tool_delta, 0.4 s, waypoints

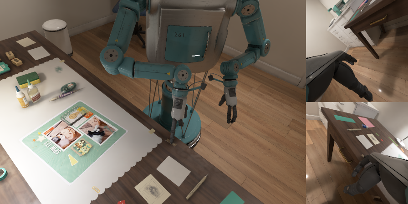R 151 733 631, 19 97 13, -36 19 -91, 76, tips 19 5 125, 21 45 120, 9 147 108. L 393 803 771, 0 100 0, -19 0 98, 96, tips 15 12 123, 21 -106 124, 4 -106 125. Camera 1498, 3 69 72, 100 -4 0

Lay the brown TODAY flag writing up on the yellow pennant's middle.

R509475504501501500497t500500500i500500500m505496504 L500500499500499500500
